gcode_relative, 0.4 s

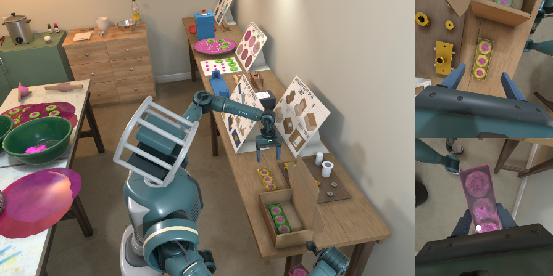R 468 -320 123, -8 18 -98, 93 38 -1, 55. L 516 296 145, 1 -16 -99, -100 0 -1, 80. Base. Camera 103 -817 1156, 9 79 -60, 99 -16 -6

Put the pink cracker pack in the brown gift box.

T1 G91 G1 X-2.7 Y113.4 Z16.1 A1.0 B0.1 C-5.2 S52.0
T2 G91 G1 X8.6 Y0.0 Z-23.1 A-0.2 B0.1 C0.1 S80.3
